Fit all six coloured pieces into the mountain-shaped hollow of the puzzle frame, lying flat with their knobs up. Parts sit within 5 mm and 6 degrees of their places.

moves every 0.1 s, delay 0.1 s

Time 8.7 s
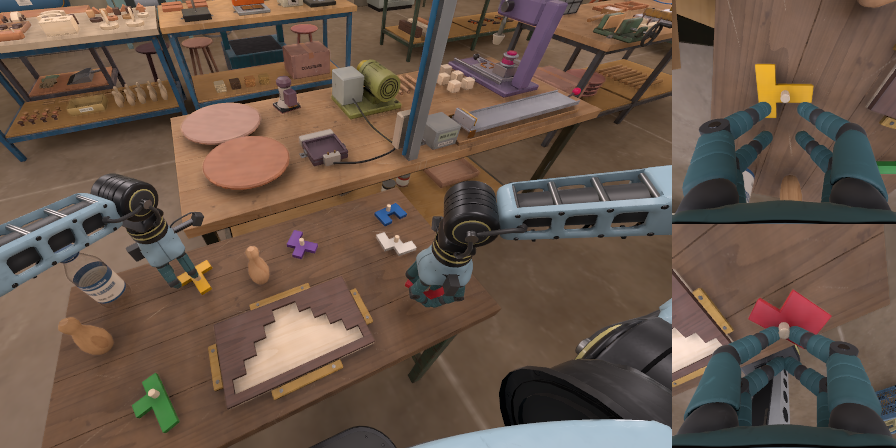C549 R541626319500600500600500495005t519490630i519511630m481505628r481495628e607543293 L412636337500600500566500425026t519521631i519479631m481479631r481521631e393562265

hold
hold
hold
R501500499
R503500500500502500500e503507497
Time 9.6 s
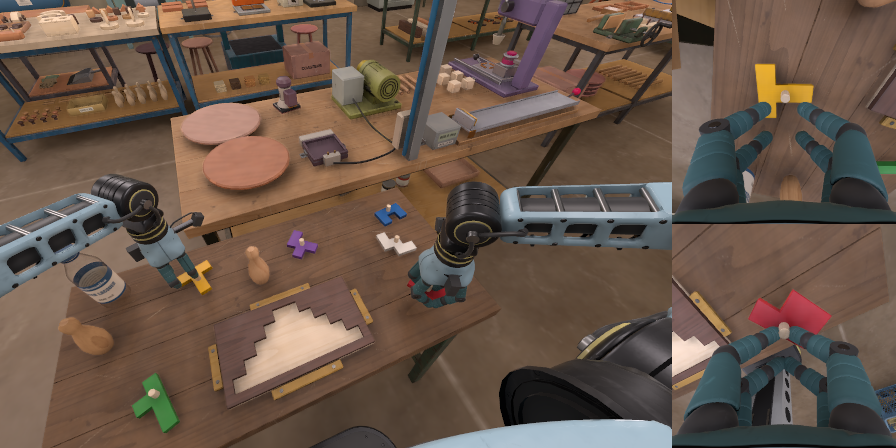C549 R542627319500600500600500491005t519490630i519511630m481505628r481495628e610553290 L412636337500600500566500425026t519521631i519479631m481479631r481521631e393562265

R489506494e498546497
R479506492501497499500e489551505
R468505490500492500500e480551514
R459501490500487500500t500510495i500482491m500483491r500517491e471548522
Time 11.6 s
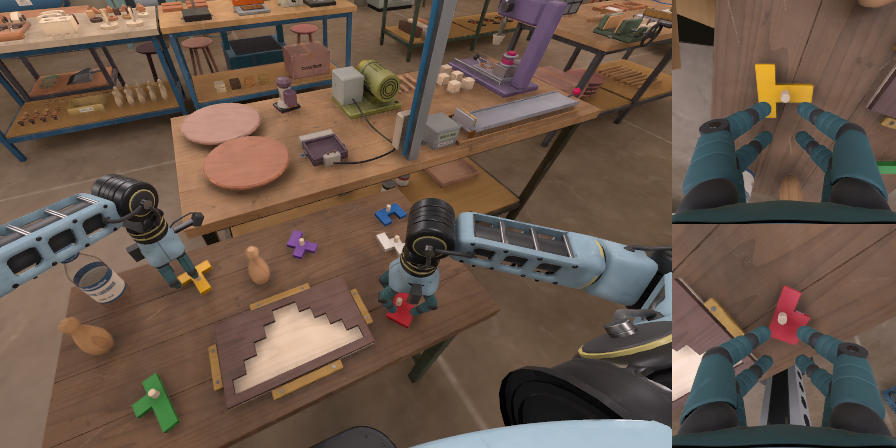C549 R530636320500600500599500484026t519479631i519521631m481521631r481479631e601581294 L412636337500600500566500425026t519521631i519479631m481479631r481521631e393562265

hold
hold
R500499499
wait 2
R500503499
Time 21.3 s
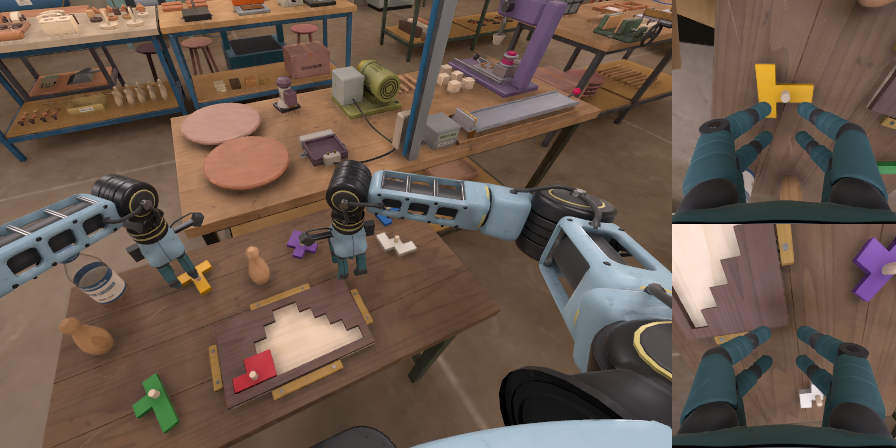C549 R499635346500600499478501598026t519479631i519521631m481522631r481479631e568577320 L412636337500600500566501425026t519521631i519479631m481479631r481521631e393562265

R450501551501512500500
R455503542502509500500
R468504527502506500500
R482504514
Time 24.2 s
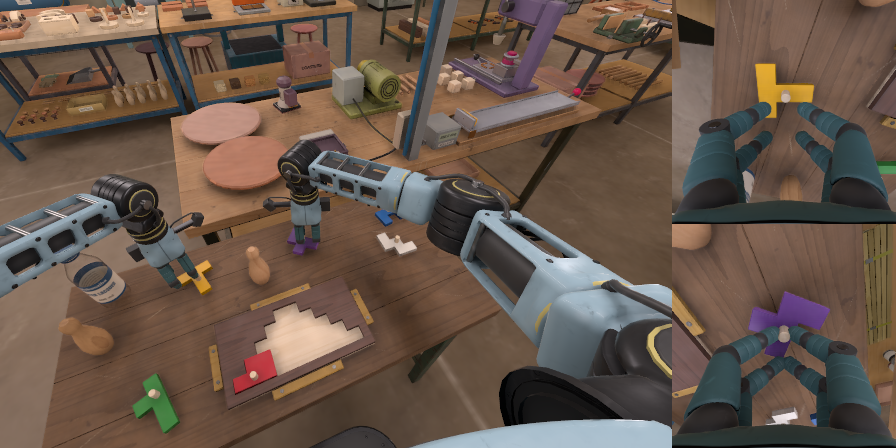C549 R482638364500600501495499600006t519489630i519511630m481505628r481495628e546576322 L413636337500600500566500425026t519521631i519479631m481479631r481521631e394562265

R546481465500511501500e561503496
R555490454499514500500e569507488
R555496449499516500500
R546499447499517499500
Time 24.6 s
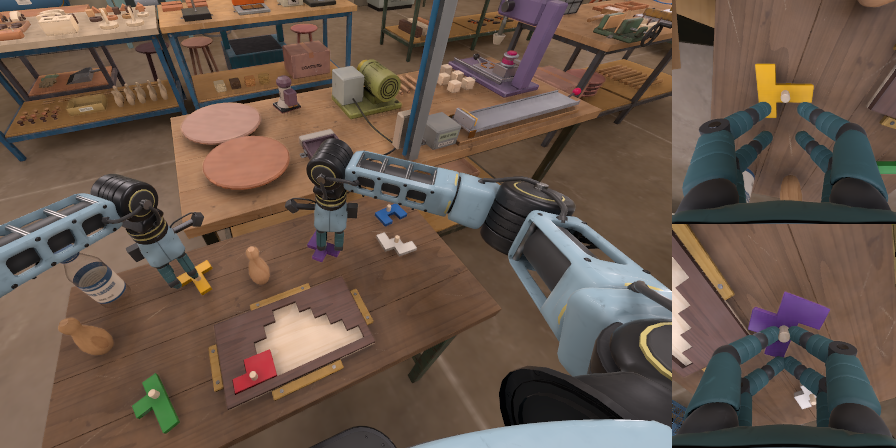C549 R499632350499600501511499599006t519489630i519511630m481505628r481495628e569577319 L412636337500600500566500425026t519521631i519479631m481479631r481521631e393562265

R536500448499517499500
R523500450498517499500
R513500452498518500500
R500500454498518500500
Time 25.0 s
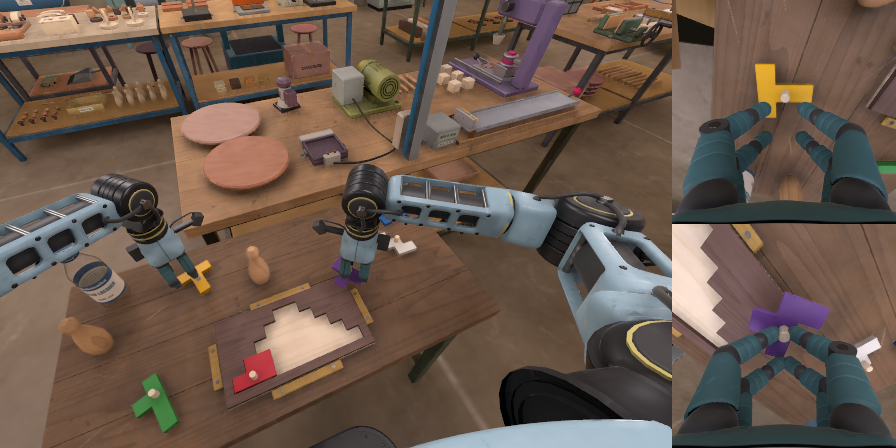C549 R508632332500600501532499595006t519489630i519511630m481505628r481495628e583577313 L412636337500600500566500425026t519521631i519479631m481479631r481521631e393562265

R489500455499518500500
R475500457499517500500
R464500459499517500500
R452500461499517500500
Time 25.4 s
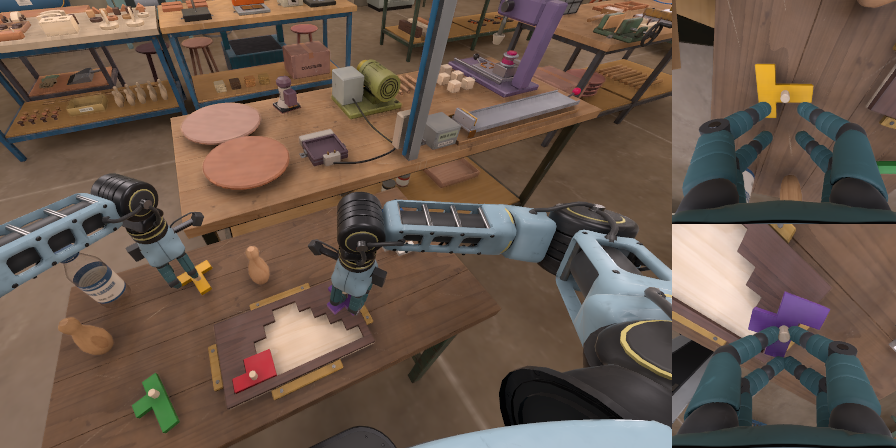C549 R501633317500600501552500585006t519489630i519511630m481505628r481495628e577582314 L412636337500600500566500425026t519521631i519479631m481479631r481521631e393562265

R442500463499517500500
R434501467500516500500
R433504471500515500500
R446509478500511501500
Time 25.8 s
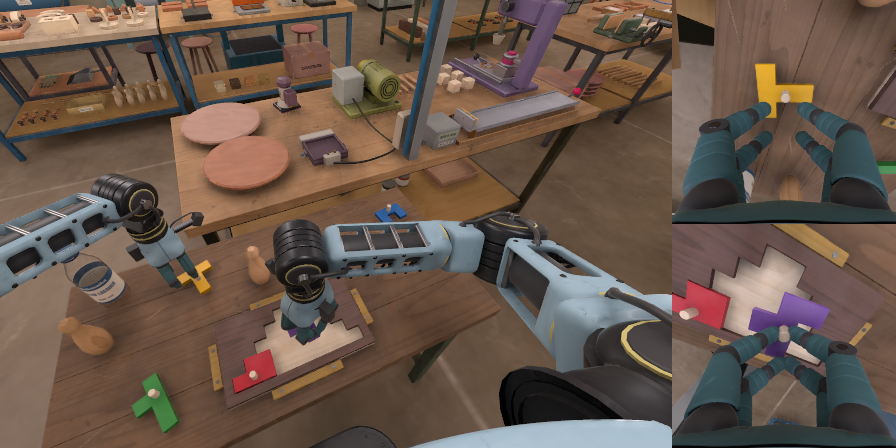C549 R479633305501600500569499573006t519489630i519511630m481505628r481495628e553590316 L413636337500600500566500425026t519521631i519479631m481479631r481521631e394562265

R463514486500507501500
R482515494
R493513498
R499508500
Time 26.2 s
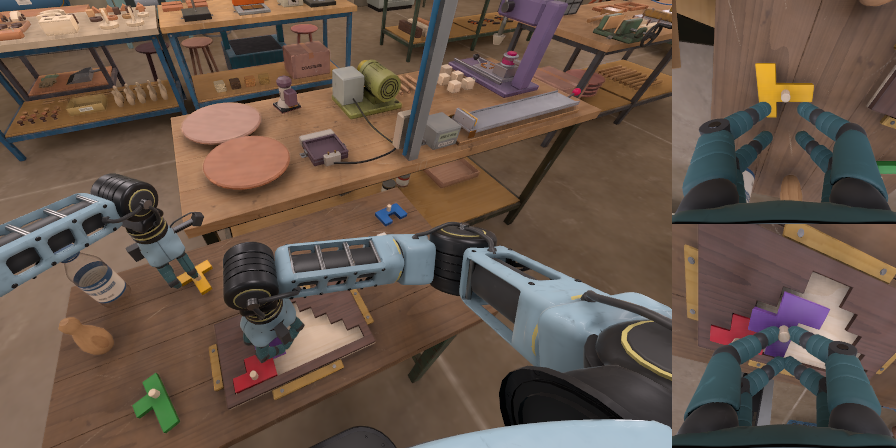C549 R469639302501600500573500568006t519489630i519511630m481505628r481495628e543592314 L413636337500600500566500425026t519521631i519479631m481479631r481521631e394562265

R501503500501500501500
hold
R501500499
hold
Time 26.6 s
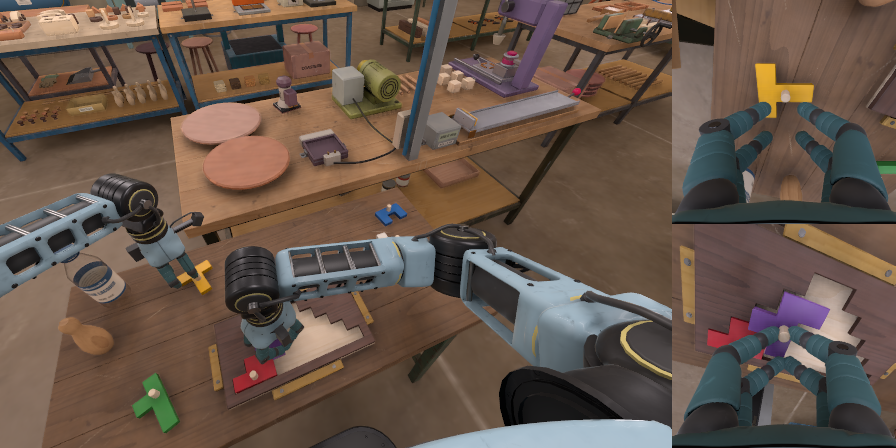C549 R469640302500600500573500568006t519489630i519511630m481505628r481495628e544592314 L413636337500600500566500425026t519521631i519479631m481479631r481521631e394562265

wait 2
R501500500
R501501500
R501503500
R501505500
R501506500
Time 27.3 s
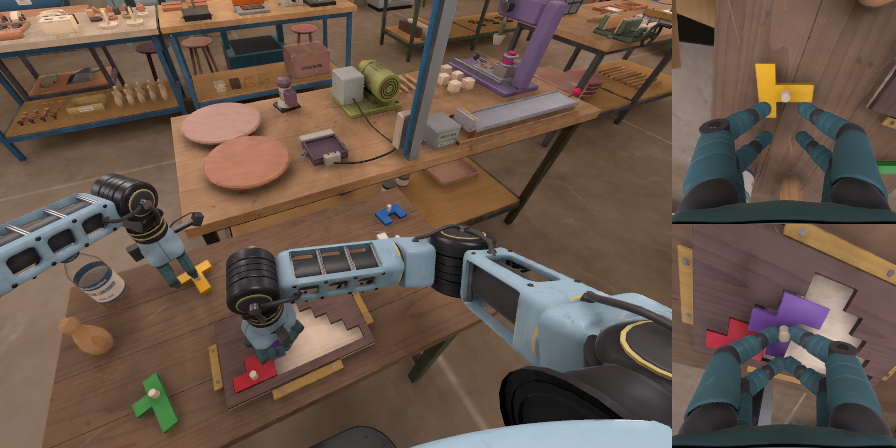C549 R469641302500600500573500568006t519489630i519511630m481505628r481495628e544593314 L413636337500600500566500425026t519521631i519479631m481479631r481521631e394562265

R501506499
R500506499
R499506499
R499505499500499500500
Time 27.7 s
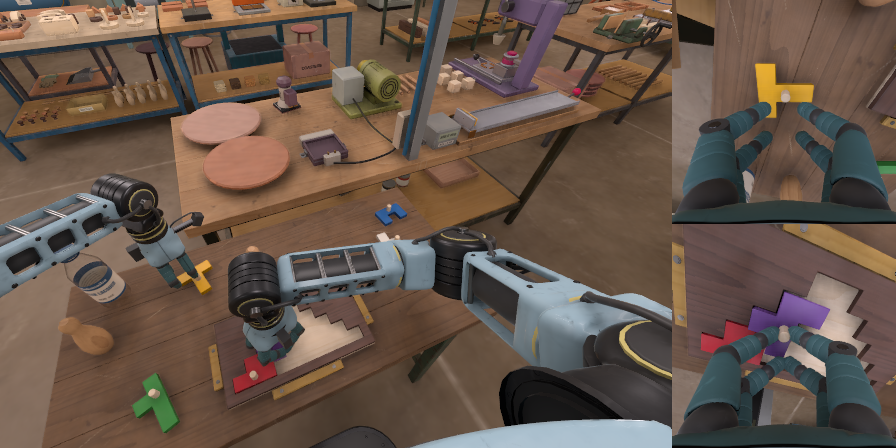C549 R469643302500600500573500568006t519489630i519511630m481505628r481495628e544593313 L413636337500600500566500425026t519521631i519479631m481479631r481521631e394562265

hold
hold
hold
Rt500508497i500487494m500491496r500509496 L502505499
Rt499500500i500499500m500501500r500501500 L503510499t500496500i500503500m500503500r500496500
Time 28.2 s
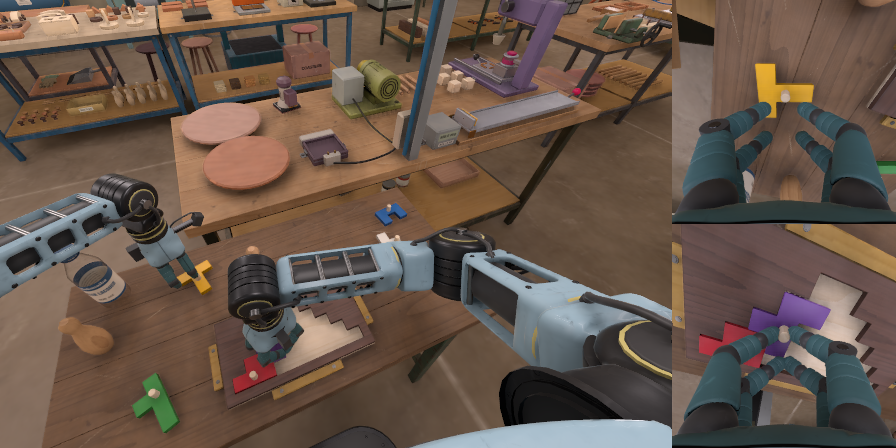C549 R469644302500600500572500569006t519489630i519511630m481505628r481495628e544593313 L413636337500600500566500425026t519521631i519479631m481479631r481521631e394562265

Rt500498500i500502500m500502500r500498500 L503516499t500496499i500506498m500506498r500493498
Rt500496500i500504500m500504500r500496500 L502518500t500496500i500504500m500504500r500496500
L501516499t500495500i500504500m500504500r500496500
L501511499r500497501
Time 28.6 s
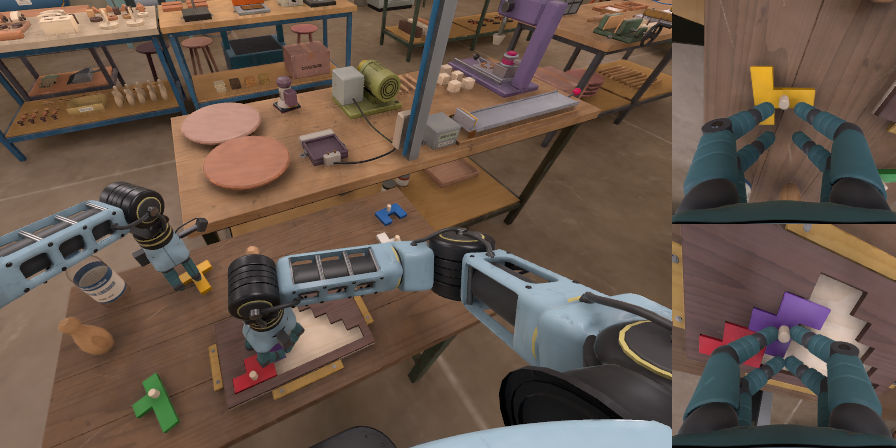C549 R469644302500600500572500569012t518486630i519514631m481509628r481492628e544593313 L413642337500600500566500425018t519517631i519483630m481483630r481517630e395565266

Rt500499500i500502500m500504501r500495501 L501506499t500496501i500503501m500503501r500496501
Rt500498501m500506502r500494502 Lt500496500i500504500m500504500r500496500
Rm500506502r500494502 Li500504500m500504500
Rm500505502r500495502 L500499499t500494498i500508498m500507498r500491497
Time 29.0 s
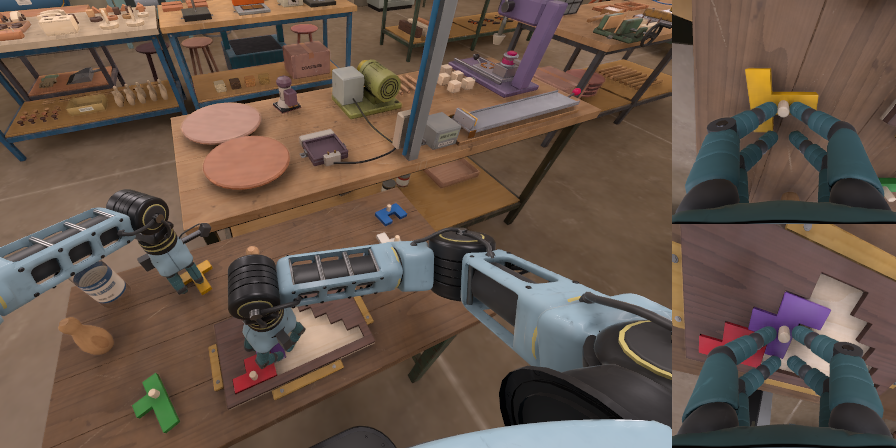C549 R469644302500600500572500569016t518484631i519516631m481513630r481487630e544593313 L413645337500600500566500425010t519512631i519486631m481487631r481513631e396566266

Rt500499500i500501500r500497501 Lt500489495i500516493m500515493r500483492
Lt500483492i500524487m500522488r500476487
Lt500484492r500482489
Lt500484492i500524487m500518490r500482490
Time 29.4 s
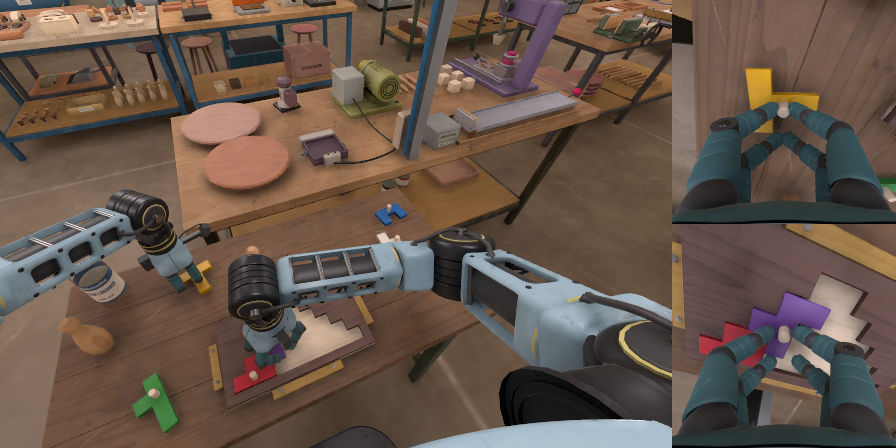C549 R469644302500600500572500569018t518483631i519517631m481517631r481483631e544593313 L413645337500600500566500425006t519510630i519488630m481493628r481504628e396566266

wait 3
Rm500501500r500499500
L501499500
hold
hold
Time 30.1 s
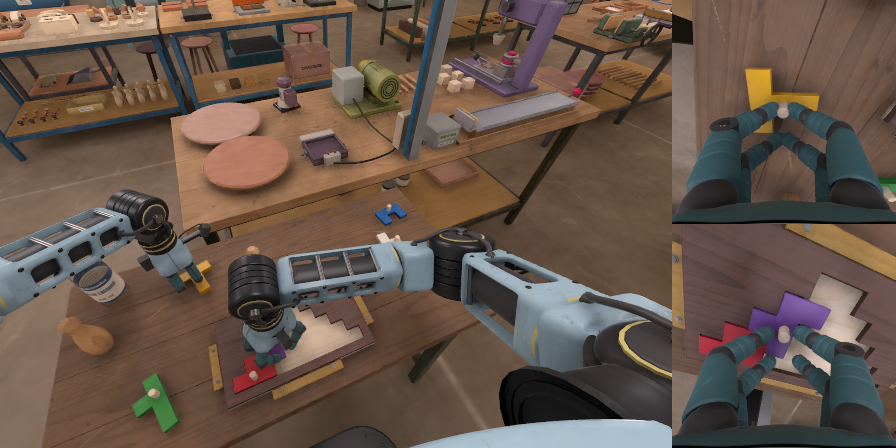C549 R469644302500600500572500569018t518483631i519517631m481517631r481483631e544593313 L413645337500600500566500424006t519510630i519488630m481494628r481504628e396566266

L501499499
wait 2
R500493500 L501492499
R501485500t500496500i500504500m500504500r500496500 L501485498
R505477500500502500500e502497502 L502476496500497500500
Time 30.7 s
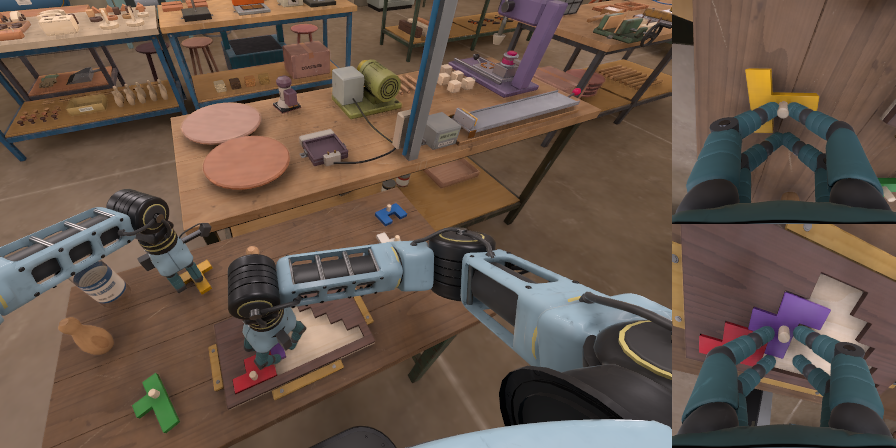C549 R469643302500600500572500569019t518483631i519518631m481518631r481482631e544593314 L414643337500600500566500425006t519510630i519488630m481494628r481504628e395565266

R512474502500504500500e509495504 L504471491500492500500
R529480508500509500500e527487509 L510473479500481500500
R546488514500515500500e546485509 L516480468500470500500
R560495521500520500500 L522489459499460500500
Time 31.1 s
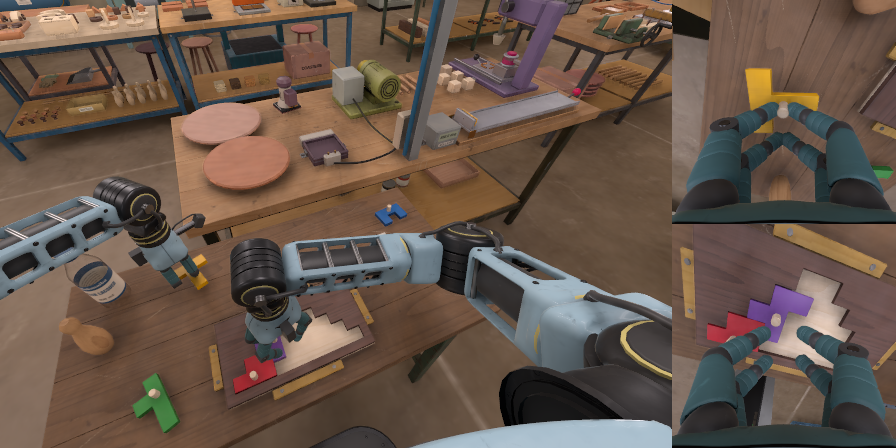C549 R475635304500600500577500563026t518479631i519521631m481521631r481479631e553589316 L416634333500600501576501435006t519510630i519488630m481494628r481504628e390560261

R566499527500524500500 L527495456499454499500
R565500532500525499500 L531499457499451499500
R562501536500526499500 L534500460499450499500
R557500541499526499500 L536500464499450500500
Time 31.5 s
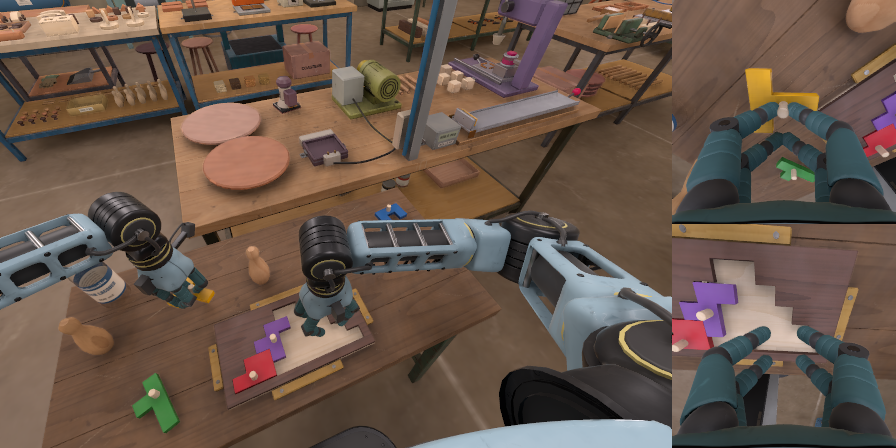C549 R498634314499600500592501538026t518479631i519521631m481522631r481478631e577584313 L425632318500600501599500487006t519510630i519488630m481494628r481504628e384560255

R552500545500526499500 L538500468499450500500
R546500550500526499500 L540500473499451500500
R541500553500525499500 L541500478500451499500e509505511
R536500557500525500500 L542500482500450499500e513504516
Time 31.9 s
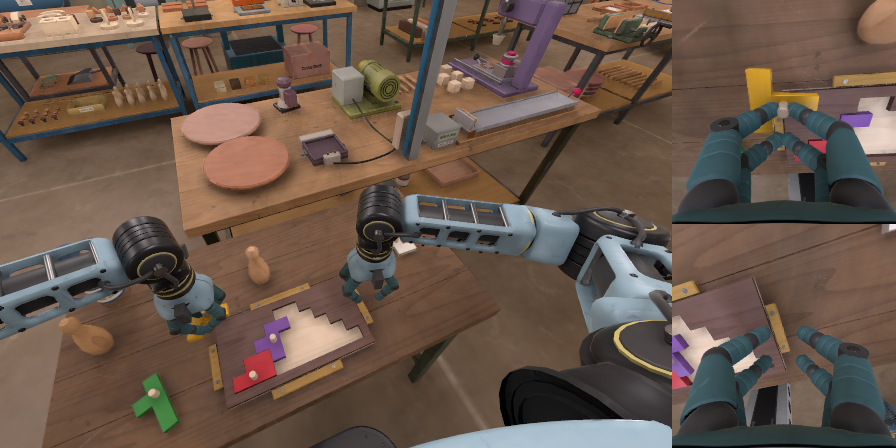C549 R516634331500600500600500506026t518479631i519521631m481522631r481478631e590577308 L439632307499600500588500547006t519510630i519488630m481494628r481504628e385561256

R531499560501525500500 L543500486500450499500e517507519
R525499565501526500500 L544500490500450499500
R520499569501526499500 L545500493500450499500
R515499574501526499500 L545500497499450500500t500485493i500525486
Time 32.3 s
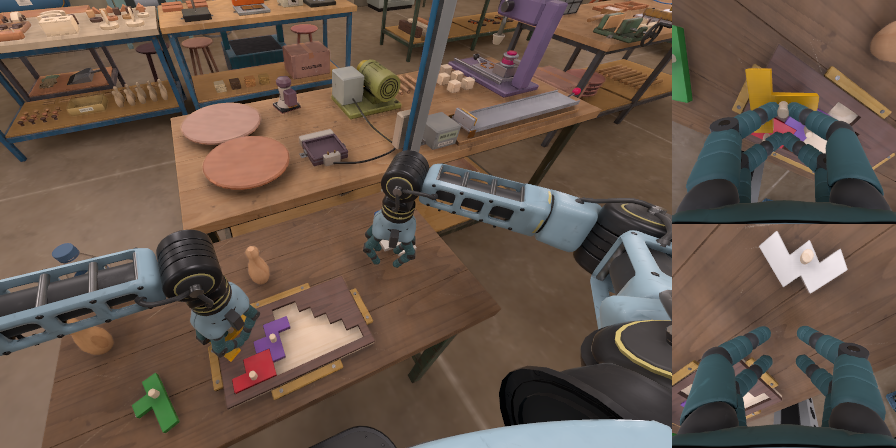C549 R527634354499600499597500474026t518479631i519521631m481522631r481478631e588576310 L455632302500600501544499590006t519510630i519488630m481494628r481504628e392564263

R510500576501525499500 L546500500499451500500
R505501575502523499500 L545501503500453500500
R501502568502521500500 L541504504501457499500
R498503549502515499500 L530509503501468499500
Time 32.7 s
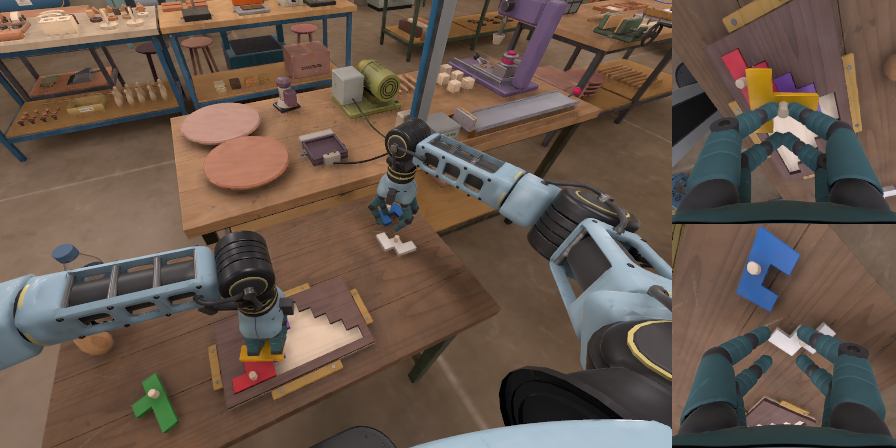C549 R531635381499600498584500445026t518479631i519521631m481522631r481478631e571576319 L471633302499600500484500599006t519510630i519488630m481494628r481504628e404569272

R497503529502509499500 L519514502501479499500
R498502513 L509515500
L504512500500496500500
L500507499500499500500
